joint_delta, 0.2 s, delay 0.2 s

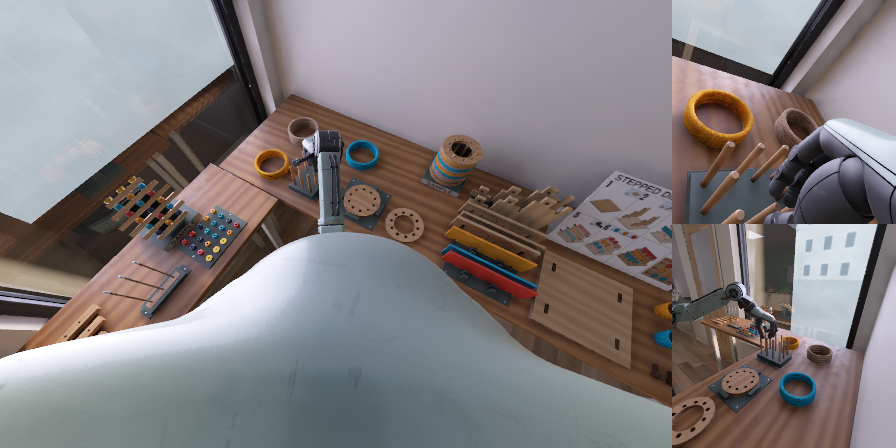R joints -9 21 93 10 -78 -15, 690 148 981, 1 1 -100, 91 42 2, 16, tips 20 38 149, 31 73 150, 8 74 150, -13 48 80. Torso joints 753. Base. Head 5 64. Camera 92 6 1712, 43 4 -90, 9 -100 0

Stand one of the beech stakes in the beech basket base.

R500493484500524496496t500502500i500498500m500498500r500500500 B500500500
